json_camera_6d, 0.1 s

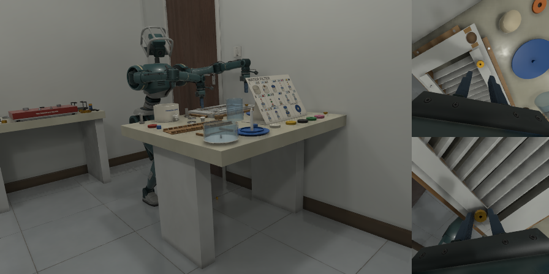R -30 -238 2227, 6 97 22, 17 21 -96, 33. L 307 -350 2193, 6 97 22, 1 22 -97, 36. Base. Camera 1055, -6 -97 -22
{"right": {"position": [-0.030, -0.238, 2.227], "rotation": [0.984, -0.093, 0.154, 0.171, 0.211, -0.962], "gripper": 0.033}, "left": {"position": [0.307, -0.350, 2.193], "rotation": [0.998, -0.056, -0.004, 0.008, 0.223, -0.975], "gripper": 0.036}, "base": [0.000, 0.000, 0.000]}

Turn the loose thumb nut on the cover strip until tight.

{"right": {"position": [-0.030, -0.238, 2.227], "rotation": [0.992, -0.029, -0.125, -0.116, 0.229, -0.967], "gripper": 0.000}, "left": {"position": [0.307, -0.350, 2.193], "rotation": [0.998, -0.056, -0.004, 0.008, 0.223, -0.975], "gripper": 0.036}, "base": [0.000, 0.000, 0.000]}
